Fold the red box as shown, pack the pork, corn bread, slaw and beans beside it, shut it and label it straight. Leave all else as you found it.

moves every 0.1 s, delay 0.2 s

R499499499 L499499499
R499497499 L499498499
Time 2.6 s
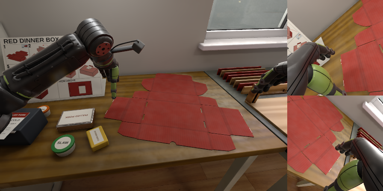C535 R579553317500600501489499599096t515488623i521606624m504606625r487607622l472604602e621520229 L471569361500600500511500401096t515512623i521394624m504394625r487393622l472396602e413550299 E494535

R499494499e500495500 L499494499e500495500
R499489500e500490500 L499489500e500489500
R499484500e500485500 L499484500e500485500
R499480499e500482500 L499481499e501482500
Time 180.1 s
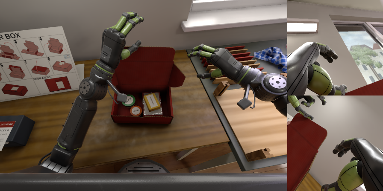C557 R547592342444564553453423544075t515501625i524592625m506591625r490540566l479539560e626580244 L493566343563502578499600498060t515486625i524412625m507412625r490460566l478461560e436628247 E500557

L499524476t501520499
L500527477499500501500t500526499
L501532479495500504500t500532498e493496463
L502531480492500506500t499531498e473494471
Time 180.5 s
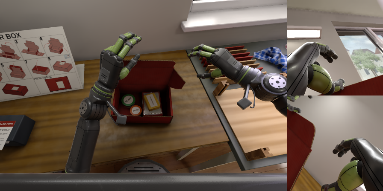C557 R547592342444564553453423544075t515501625i524592625m506591625r490540566l479539560e626580245 L493573330563500578500600500051t516478624i524412625m507412625r490460566l478461560e444629228 E500557

L501520487494501505500t499525497e479496483
L500508495t499517497e492498495
Lt499504499e497500501
Lt500488502
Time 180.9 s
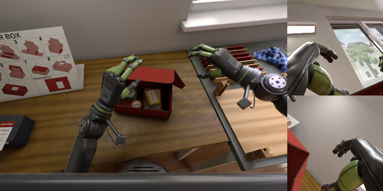C557 R547592342444564553453423544075t515501625i524592625m506591625r490540566l479539560e626580245 L493584323562510578493599492081t515508623i524412625m507412625r490460566l478461560e437627219 E500557

Lt500485502
Lt500488502
R498499501 L498499500
R497499501 L498499501
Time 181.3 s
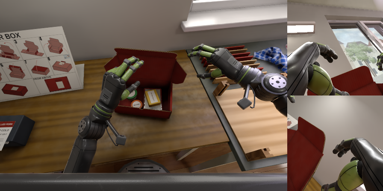C557 R547592342444564553453423544075t515501625i524592625m506591625r490540566l479539560e626580244 L494584323563510577493599492072t515499624i524412625m507412625r490460566l478461560e436627219 E500557

Lt500499500
hold
hold
hold
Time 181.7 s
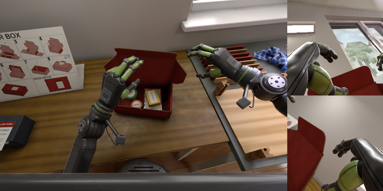C557 R546592342444564553453423544075t515501625i524592625m506591625r490540566l479539560e626580245 L493584323563510577493599492068t515495625i524412625m507412625r490460566l478461560e436627220 E500557

L499507497497500502500
L500516496494500505500
L501518498493500506500
L502517501493500506500
L502514504493500505500
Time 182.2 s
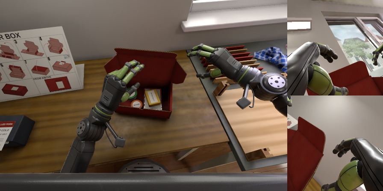C557 R546592342444564553453423544075t515501625i524592625m506591625r490540566l479539560e626580245 L494589322562519576487598485068t515495625i524412625m507412625r490460566l478461560e430626219 E500557

L502509505493500505500
L500496497
L498481489
L499466491e452477545
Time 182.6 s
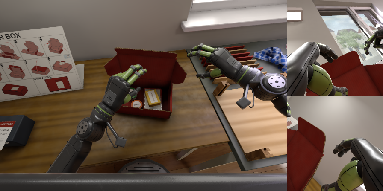C557 R546593342444564552453423544075t515501625i524592625m506591625r490540566l479539560e626580245 L495593323560530574481595477068t515495625i524412625m507412625r490460566l478461560e415623227 E500557

L497458499499500501500e452470561
L486462508498501502500e457464554
L475470514497502503500e458459537
L466480518497502503500e459456517
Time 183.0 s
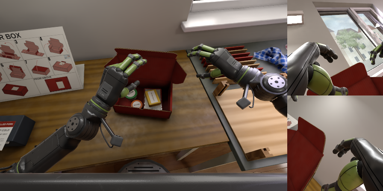C557 R547593342444564553453423544075t515501625i524592625m506591625r490540566l479539560e626580245 L493578322560532573479595475068t515495625i524412625m507412625r490460566l478461560e395611248 E500557

L460490520496502504500e460452502
L457495521496503504500e464452494
L457496521496503504500
L457496521495503504500
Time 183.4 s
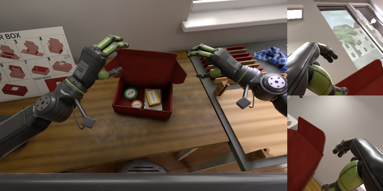C557 R547593342444564552453423544075t515501625i524592625m506591625r490540566l479539560e626580245 L476573331561540569473592471068t515495625i524412625m507412625r490460566l478461560e378590252 E500557

L458497521495503504500
L459500520495503505500
L461506519495503505500e497496493
L470521513494503506500e502506494
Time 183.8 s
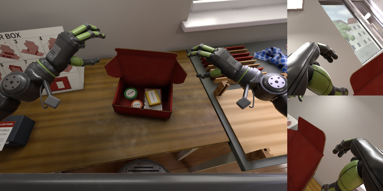C557 R547593342444564552453423544075t515501625i524592625m506591625r490540566l479539560e627580245 L458572340561549562465587465068t515495625i524412625m507412625r490460566l478461560e371580246 E500557

L480536507493504507500e504509497
L487542503494504507500e504509498
L491541501494504506500
L496525500496502504500
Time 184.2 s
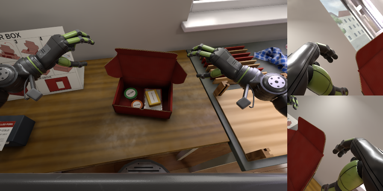C557 R547593342444564552453423544075t515501625i524592625m506591625r490540566l479539560e627580245 L448586344559560554455580460068t515495625i524412625m507412625r490460566l478461560e373583245 E500557

L499507499
hold
hold
L500499499
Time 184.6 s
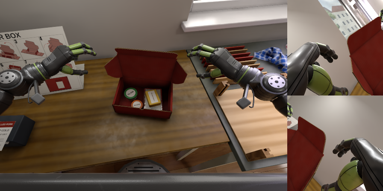C557 R547593342444564552453423544075t515501625i524592625m506591625r490540566l479539560e627580245 L447593344558564550452577458068t515495625i524412625m507412625r490460566l478461560e373585245 E500557

hold
R501499499
hold
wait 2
L505508490499505505500t500512500i500488500m500487500
